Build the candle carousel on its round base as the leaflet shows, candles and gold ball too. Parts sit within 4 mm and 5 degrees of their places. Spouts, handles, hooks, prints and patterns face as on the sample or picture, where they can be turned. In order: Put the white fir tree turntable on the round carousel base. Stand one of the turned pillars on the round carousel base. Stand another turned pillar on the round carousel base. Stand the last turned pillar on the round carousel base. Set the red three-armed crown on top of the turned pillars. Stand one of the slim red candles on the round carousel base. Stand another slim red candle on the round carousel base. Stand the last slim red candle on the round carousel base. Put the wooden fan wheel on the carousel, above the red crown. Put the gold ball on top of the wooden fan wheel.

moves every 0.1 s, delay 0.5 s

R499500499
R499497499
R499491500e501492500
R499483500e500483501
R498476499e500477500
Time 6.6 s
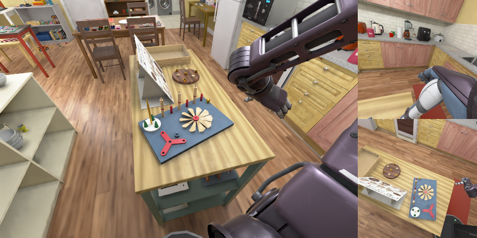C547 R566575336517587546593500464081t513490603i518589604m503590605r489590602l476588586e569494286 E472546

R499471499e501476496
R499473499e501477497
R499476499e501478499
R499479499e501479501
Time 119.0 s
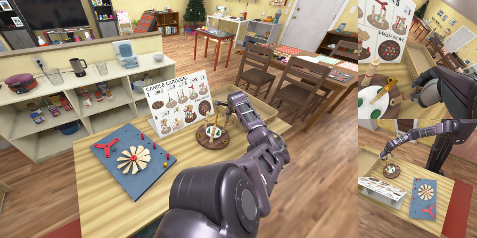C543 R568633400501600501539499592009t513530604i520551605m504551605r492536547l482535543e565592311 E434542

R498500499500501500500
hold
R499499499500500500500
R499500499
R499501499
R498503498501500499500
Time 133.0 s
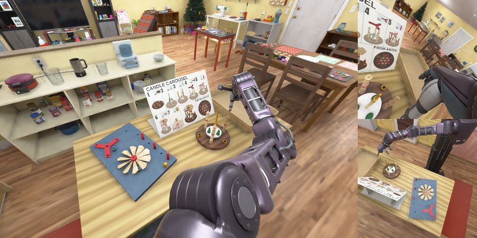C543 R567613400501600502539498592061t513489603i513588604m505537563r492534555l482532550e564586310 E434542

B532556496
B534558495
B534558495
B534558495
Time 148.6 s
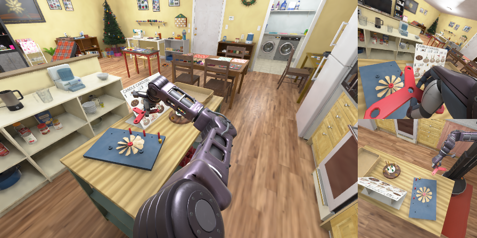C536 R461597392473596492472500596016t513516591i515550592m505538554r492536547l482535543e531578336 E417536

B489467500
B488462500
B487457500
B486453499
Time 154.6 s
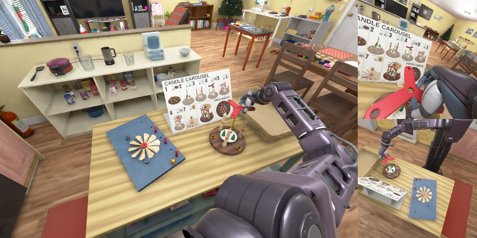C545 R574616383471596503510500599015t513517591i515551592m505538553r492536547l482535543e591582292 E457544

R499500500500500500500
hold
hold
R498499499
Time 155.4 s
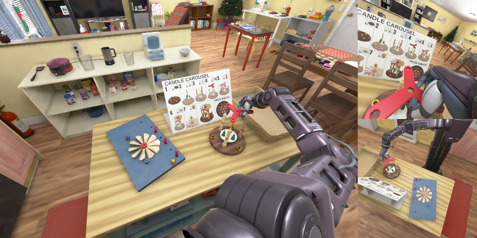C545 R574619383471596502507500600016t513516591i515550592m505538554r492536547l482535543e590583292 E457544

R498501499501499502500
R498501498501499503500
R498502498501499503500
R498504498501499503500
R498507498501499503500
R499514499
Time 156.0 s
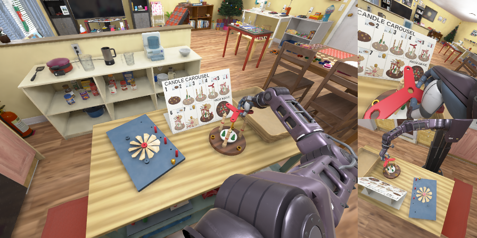C545 R574619383471596502507500600016t513516591i515550592m505538554r492536547l482535543e590584292 E457544

R499519500
R499520501
R499516501
R499511500
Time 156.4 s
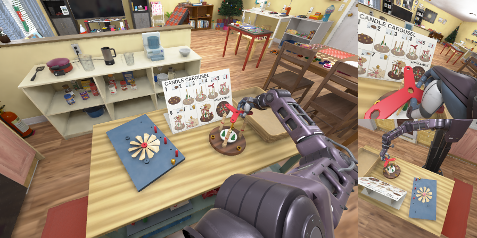C545 R573621383467594503505498600016t513516591i515550592m505538554r492536547l482535543e590586291 E457544

R499507500
R499505500
hold
hold
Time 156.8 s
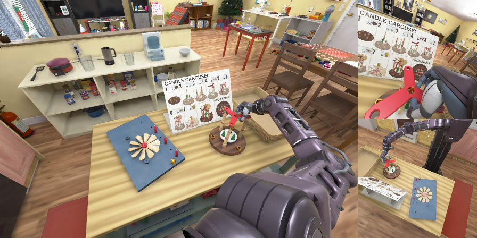C545 R573628383465594503505498600016t513516591i515550592m505538554r492536547l482535543e588588291 E457544

R499500499
hold
hold
hold
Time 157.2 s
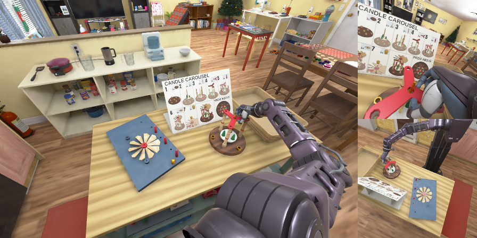C545 R573631383465594503505498600016t513516591i515550592m505538554r492536547l482535543e588589291 E457544

hold
R499500500500499500500
R499501500
R499503500
R499504499
R499505499
R499505499
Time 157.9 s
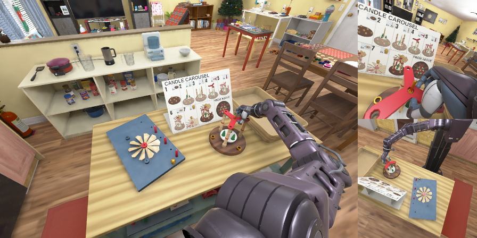C545 R574632383465594503505498600016t513516591i515550592m505538554r492536547l482535543e588589291 E457544

R499506499
R499506499t500503499
R499506500t500504499i501493497m500500499
R499505500t500502499i501495497
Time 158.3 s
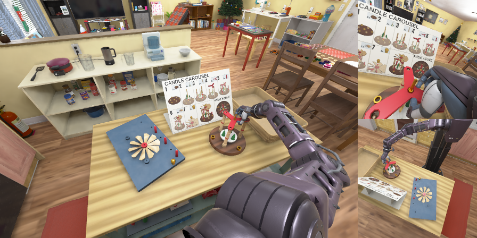C545 R574633383465594503504498600016t513516591i515550592m505538554r492536547l482535543e587590292 E457544

R498506499t500502499i501493496
R498499500t500503499i502492496
hold
hold
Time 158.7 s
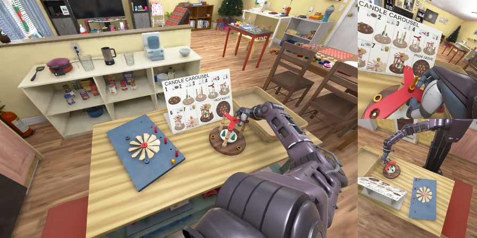C545 R574635383465594503504498600015t513517591i515551592m505538553r492536547l482535543e587591292 E457544

R498499499t499504499i500492496
hold
hold
R499500499t500502499i501493497
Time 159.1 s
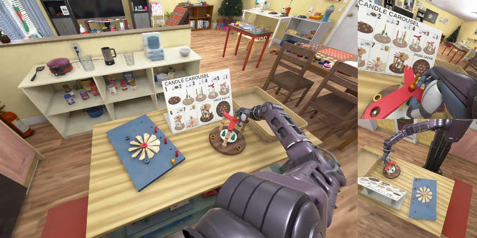C545 R574635383465594503504498600015t514517591i516550592m505538553r492536547l482535543e587591292 E457544

R499499499t501500499i501498499
R499497499t500498500i500501500
R500494499501500499500t500496500i500503500
R501490499502500498500t499495500i500506499
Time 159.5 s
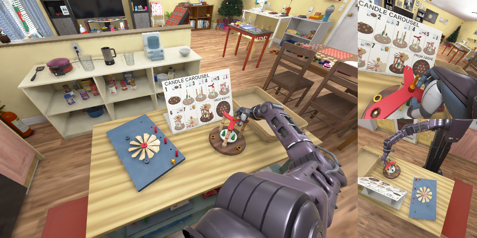C545 R574635383465594503504498600015t513517591i515551593m505538553r492536547l482535543e587591292 E457544

R501486499502500497500t499488504i498517499m500499504r500500503l500499501
R502479498503500496500t500494501i498515499m500500505r500498505l501498504
R504474498505500496500t500500498i498509499m500500505r500497504l500499503
R505473497506501495500m500500505r500498504l500499505
R504474497505501496500m500499504r500499504
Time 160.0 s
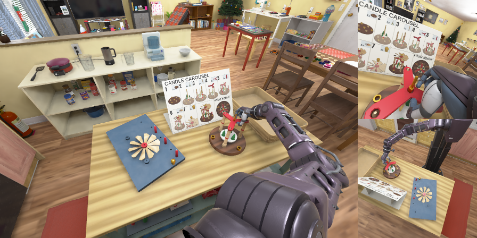C545 R574633383466594504504497600020t513513591i515555592m505538553r492536547l482535543e588590291 E457544

R502480498503500497500m500499503r500500503
R501488499502500498500
R500495500m500500501l501500501
R499498499
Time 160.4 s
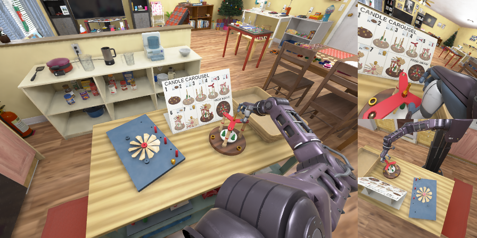C545 R577623382473596511504490599031t513510591i513569591m505537560r492534553l482533548e590588288 E457544

hold
hold
hold
hold
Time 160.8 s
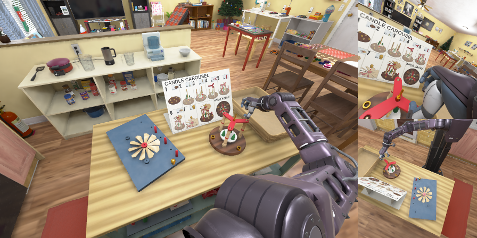C545 R578618382475596513504487599030t512510591i513569591m505537562r492534555l482533549e591587287 E457544

hold
R498500500
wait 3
Rt504501501i500503501m500500501
Rt523513504i500515504m500499513r500500504l500500501
Rt540530498i504534502m498524538r498508529l499500513
Rt541547485i507542493m498568536r495543545l494516533
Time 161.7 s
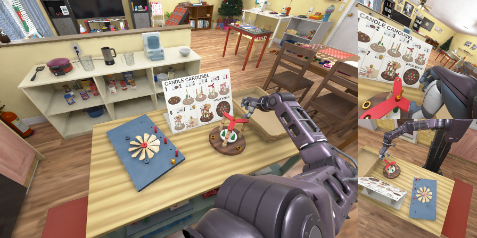C545 R577618382475596513504487599030t512510591i513569591m505537562r492534555l483533550e591587287 E457544

Rt522555473i508533487m499585510r493579526l485551531
Rt498549472i506517488m501563488r494573500l482567507
Rt486531482m501527485r499542485l488548492
Rt492511493i501499501m500506495r501513491l497515493
Rt494497505i495481516m499485509r502496502l500502499
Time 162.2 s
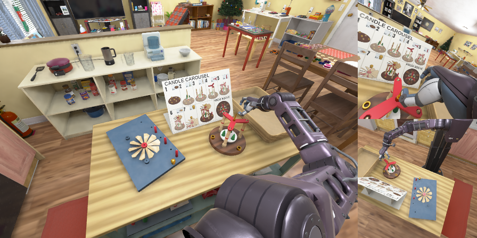C545 R577618382475596513504487599033t553537590i516603594m503562602r490543587l482534567e591587287 E457544

Rt494484511i492454525m499445513r503459513l503483509
Rt485473511i494431518m501420486r505426495l510451504
Rt476465502i498445507m502435464r505432467l515440482
Rt476470495i500469498m502470464r503462456l512458466
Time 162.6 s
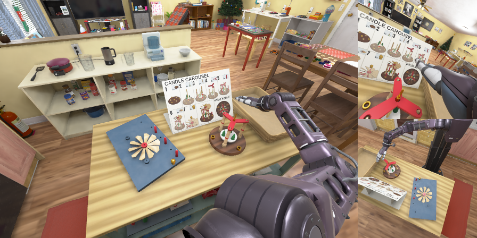C545 R577618382475596513504487599024t552585562i522619583m504624590r485616588l465597578e591587287 E457544

Rt484479495l508486471
Rt491489496i500497499m501498494l502498485
Rt496495499i500497499m500500496l500500494
R501499499501500499500t497497499i501496499l500500497
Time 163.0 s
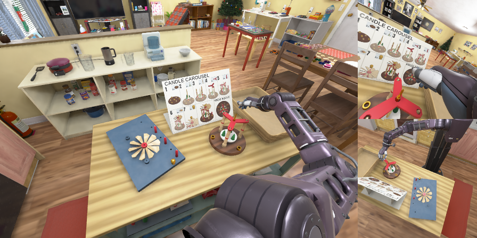C545 R577618382475596513504487599000t536559574i514554608m504543583r490543584l473547582e591587287 E457544

R505499498502500497500
R508503496505500495500i501496499
R508511496507501493500i500499500
R506516496509501492500
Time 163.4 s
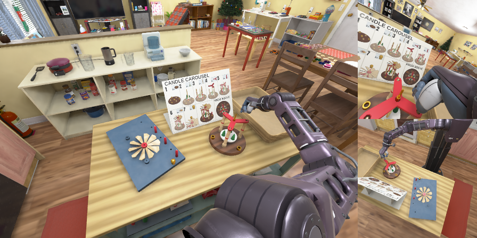C545 R577618382475596513504487599000t519538568i514543605m505536564r492533556l481533551e591587287 E457544

R503518497509502492500
R501517497508502494500
R499513498506501495500
R498510499504501496500
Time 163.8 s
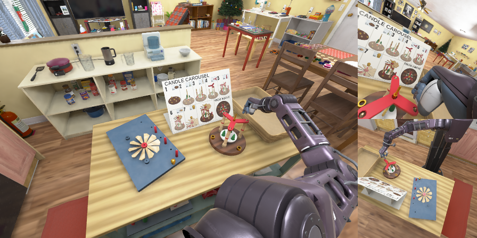C545 R581620381481596519504481598000t517537568i515540604m505537563r492533556l481533550e591589284 E457544

R498508500503501497500
R498507499
R498506499501500499500
R499506500
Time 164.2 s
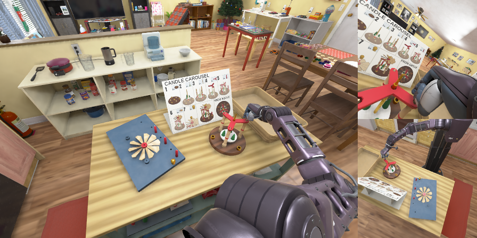C545 R582627381490595530504471595000t517537568i515540605m505537563r492533556l481533550e590595279 E457544

R499506500
R499506500
R499509499
R499511500
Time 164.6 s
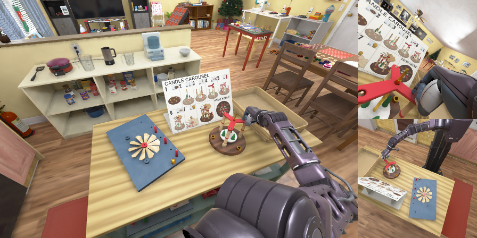C545 R582630381493594532504468595000t517537568i515540605m505537563r492533556l481533550e588598278 E457544

R499513500
R500515500
R500515500
R501516500
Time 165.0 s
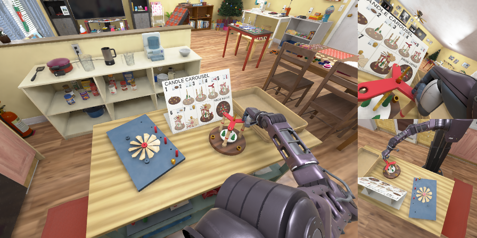C544 R582631382493594534503466594000t517537568i514541605m505537563r492533556l481533550e588598279 E457544

Ri500496499
Ri500495498
Ri501494498
hold
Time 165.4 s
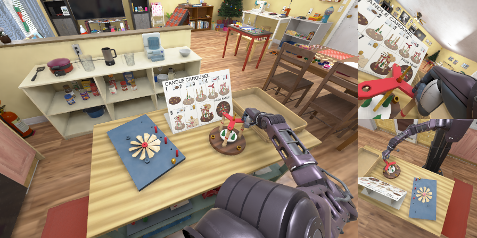C544 R582631382493593535503465594000t517537568i514544606m505537563r492533556l481533550e588599280 E457544

R501516500i501491497
R501518500
R501520500i501491497
R501521499
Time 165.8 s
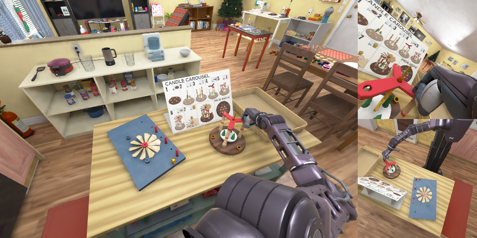C544 R582631383493593536503465593000t517537568i514544606m505537563r492533556l481533550e588599280 E457544

R501523499i502490497
hold
Ri502489496
Ri502488496
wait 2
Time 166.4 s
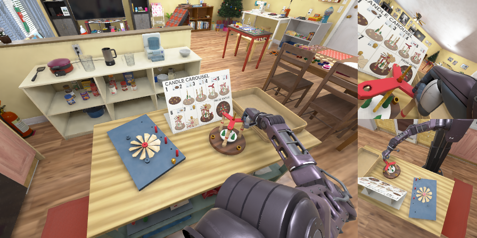C544 R582631383493593536503464593000t517537568i514544606m505537563r492533556l481533550e588599280 E457544

Ri501488495
R500523499i501489496
R501521499i502488495
R501519499i502487495
R500515500
R500510499i502486494e503496500
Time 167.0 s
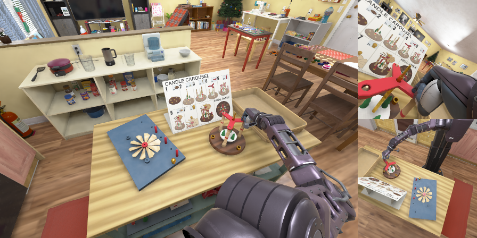C544 R582631383493593537503464593000t517537568i515543605m505537563r492533556l481533550e588599280 E457544

R501504499
R500497498
R497490494i502489495
R491482487i502491495
